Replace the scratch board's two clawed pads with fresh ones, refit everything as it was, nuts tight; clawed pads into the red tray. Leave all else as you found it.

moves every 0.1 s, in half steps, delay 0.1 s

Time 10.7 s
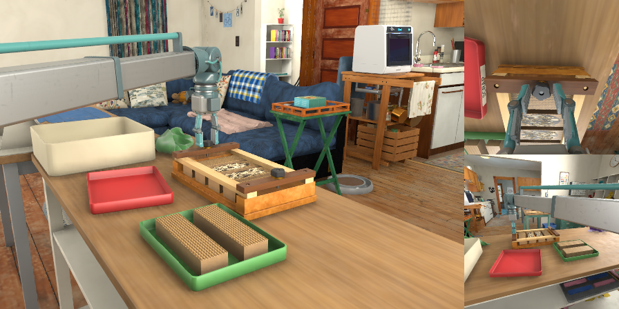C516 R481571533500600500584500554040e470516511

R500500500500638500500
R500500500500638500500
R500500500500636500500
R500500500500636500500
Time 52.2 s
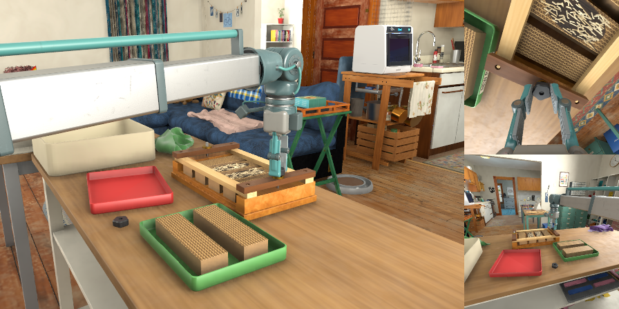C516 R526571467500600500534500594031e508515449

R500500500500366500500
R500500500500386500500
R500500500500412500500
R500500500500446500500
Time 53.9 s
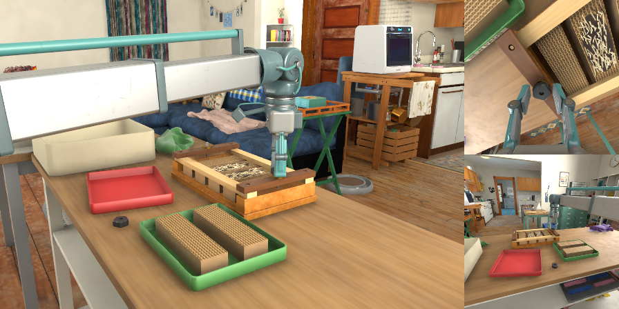C516 R526571467500600500504500600040e509515449

R500500500500626500500
R500500500500626500500
R500500500500624500500
R500500500500624500500
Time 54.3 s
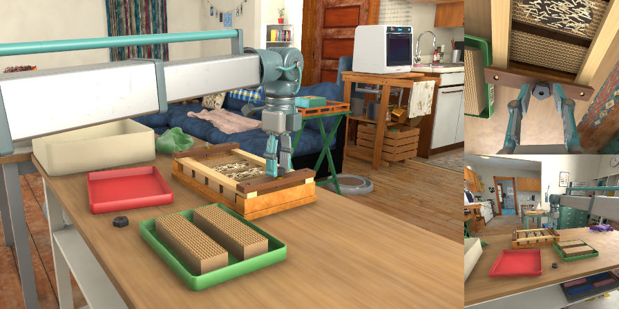C516 R526571467500600500572500569040e508515449

R500500500500624500500
R500500500500626500500
R500500500500622500500
R500500500500606500500
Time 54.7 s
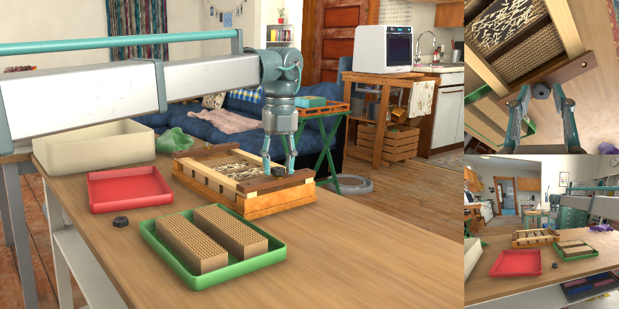C516 R526571467500600500600500501040e508515449

R500502500500580500487
R500502500500528500500
R500500500500476500500
R500500500500426500500
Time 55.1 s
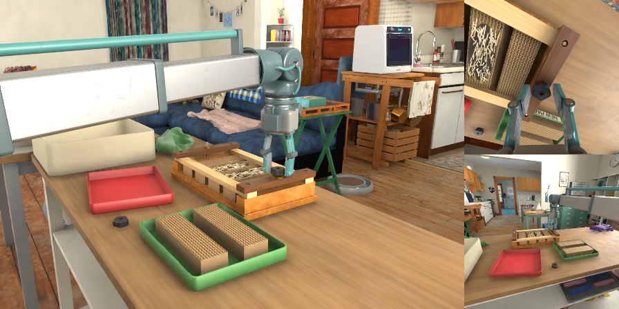C516 R526571467500600500588499452038e508516450

R500498500499396502500
R500498500499380502500
R500498500500376500494
R500498500500374500500
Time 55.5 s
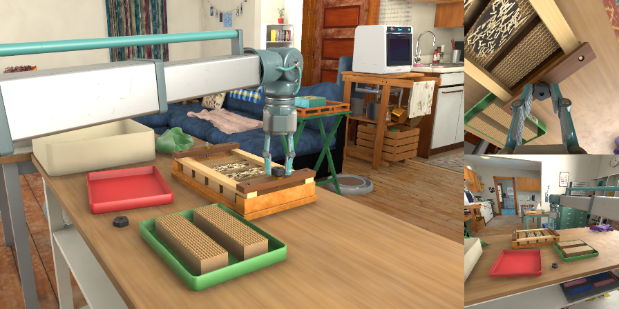C516 R526571467500600500599500513031e508516450

R500498500500374500500
R500498500500372500500
R500498500500374500500
R500498500500374500500
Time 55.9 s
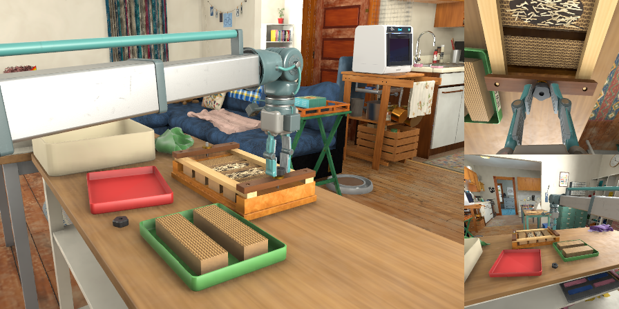C516 R526571467500600500570500572031e508516449

R500496500500374500500
R500496500499372502500
R500498500499376502500
R500498500500394500500
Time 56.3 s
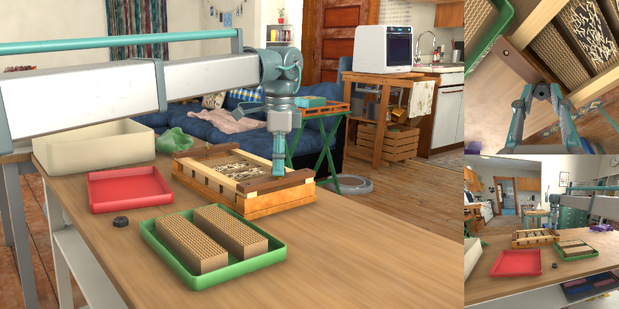C516 R526570467500600500500500600031e508515449

R500498500500416500500
R500498500500448500500
hold
hold
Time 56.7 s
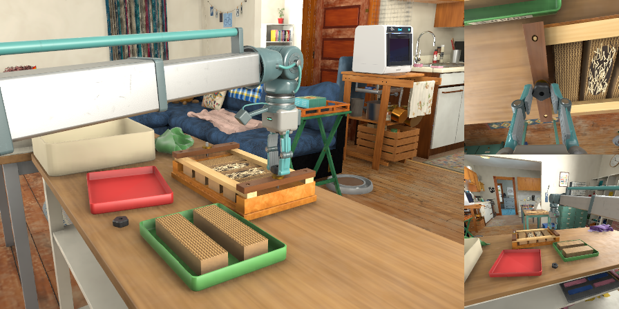C516 R526570467500600500448500585031e509515450

hold
hold
R500484500
R504468500500506500500
R516462500500522500500
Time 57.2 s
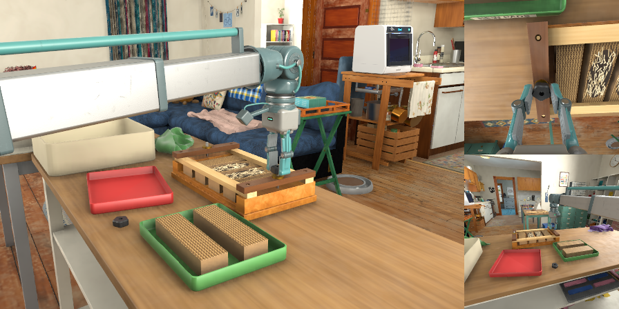C516 R526570467500600500445500584031e509514450

R532470499500542500500
R551486498500564500500
R563500498500580500500
R567514498500588500500
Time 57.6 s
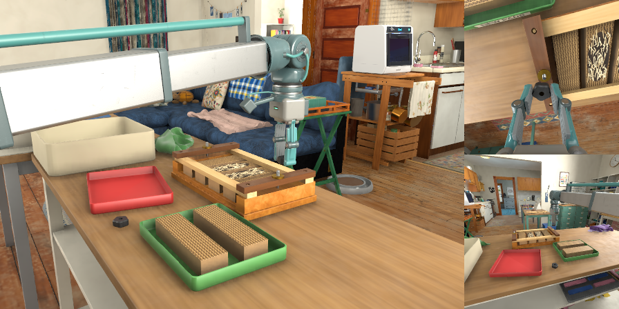C516 R531564467500600500464500593031e513509450

R569522499500592500500
R569530499501590498500
R567536498501590498500
R567544498501588498500
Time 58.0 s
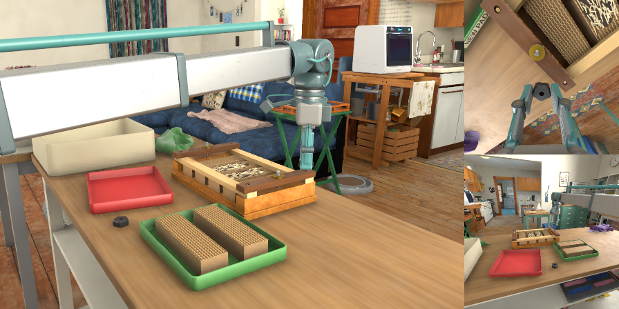C516 R543567467500600500518500598031e525512450

R565552497500586500500
R562564500500582500500
R555574500500574500500
R539578499500554500500
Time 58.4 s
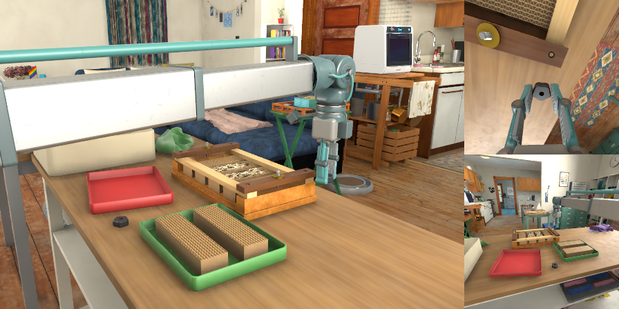C516 R554576467500600500565500576031e535520450

R526574498500534500500
R512560500500516500500
R504544500
R500524500500502500500
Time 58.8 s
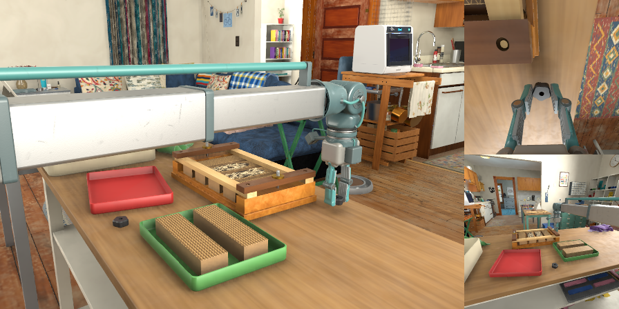C516 R560589466500600500583500556031e541532450

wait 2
R500500500
hold
R500500500500500500512
hold
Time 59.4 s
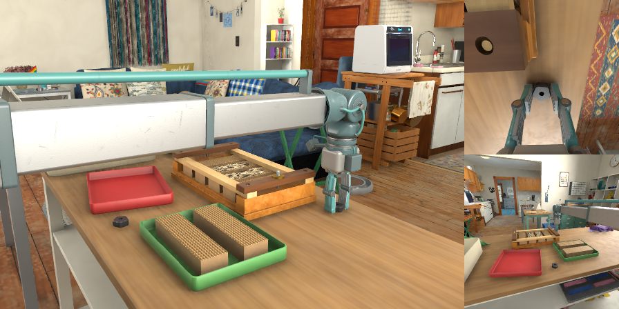C516 R560592466500600500583500555031e541535450

hold
hold
hold
hold
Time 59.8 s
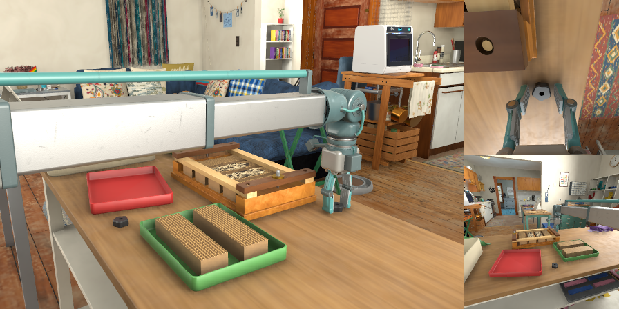C516 R560592466500600500583500555043e541535450

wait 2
R500484500
R498464499500502500500
R491436500500512500500
R479420500500526500500
R461414501500548500500
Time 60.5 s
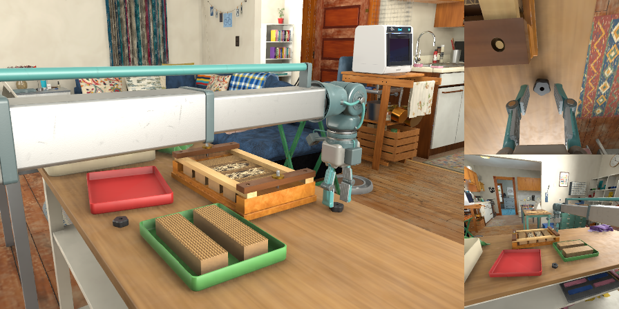C516 R559585466500600500585500552043e540526450

R444422499500566500500
R431434497500582500500
R427448496500588500500
R424458497500592500500
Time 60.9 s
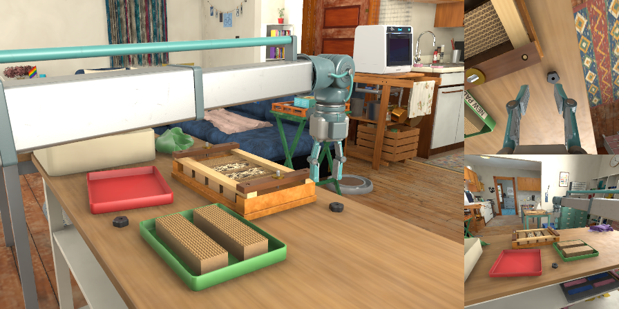C516 R551573466500600500598500521043e532517450

R423464499500592500500
R424470497499594502500
R424474497499594502500
R428480499500590500500
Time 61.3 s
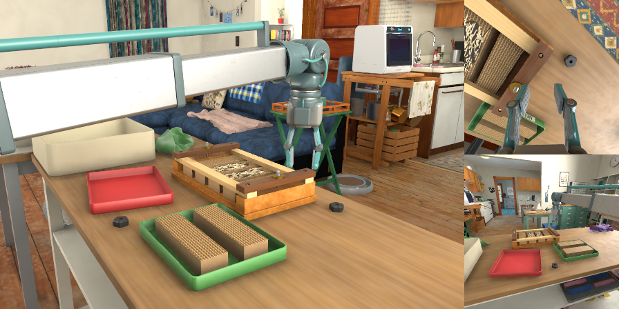C516 R538566466500600500594500466043e519511449

R433486498500582500500
R446494498500566500500
R462502500500546500500
R479504500500526500500
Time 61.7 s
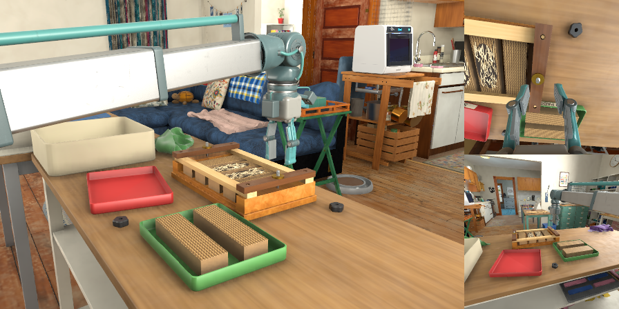C516 R526563465500600500565500424043e508509448

hold
hold
hold
R507516504
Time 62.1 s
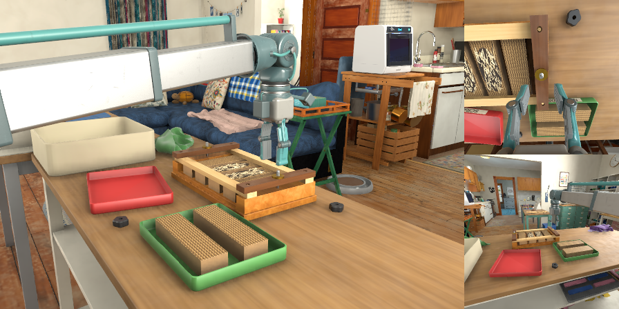C516 R523564465500600500556500417043e505509448

R512532507
R515548510
R515554510
R510550508
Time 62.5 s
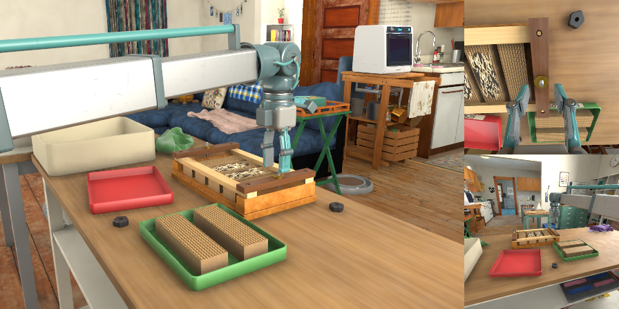C516 R525569467500600500556500417043e507513449

R507542504
R502524501
hold
hold
